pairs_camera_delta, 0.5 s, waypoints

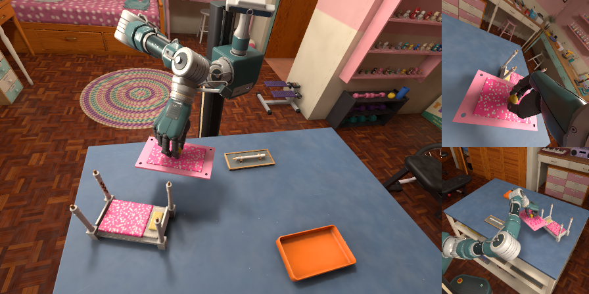R -121 9 568, -13 69 71, -34 65 -68, 14, tips 16 30 125, 22 62 127, 4 58 125, -10 41 66, -21 39 60. Base. Camera 611, 13 -68 -72

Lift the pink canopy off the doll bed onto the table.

position x=-13 y=+78 z=+86 rotation rx=+0.4 ry=+0.1 rz=-0.1 grip=-14 thumb thumb_x=+0 thumb_y=+10 thumb_z=-2 index index_x=-1 index_y=-5 index_z=-1 middle middle_x=+0 middle_y=-4 middle_z=-2 ring ring_x=+0 ring_y=+0 ring_z=+0 little little_x=+0 little_y=-1 little_z=+0 | base forward=+0 left=+0 turn_left=+0.0
